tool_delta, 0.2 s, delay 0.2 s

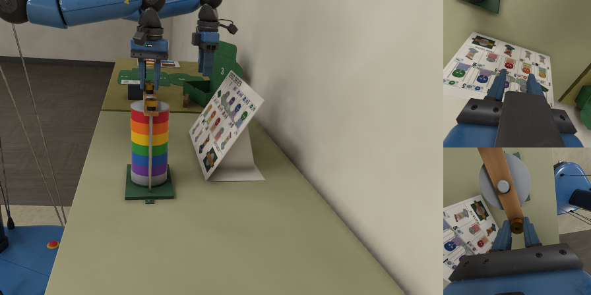R -176 246 998, 0 100 0, -100 0 -7, 27. L -32 229 1176, 0 100 0, -31 0 95, 46. Base. Camera 513, 4 38 92, 100 -9 0

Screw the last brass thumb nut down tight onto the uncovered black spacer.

R500498500500500602473 L499500501 B500500500
